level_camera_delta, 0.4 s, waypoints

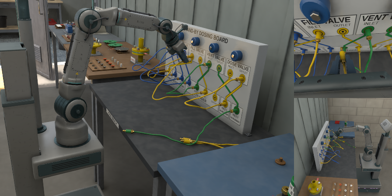R 209 352 1420, 56 78 28, 44 0 -90, 15. Base. Camera 604, 2 37 93, 100 -4 0

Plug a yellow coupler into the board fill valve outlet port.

R526499510500504499485 B501500500
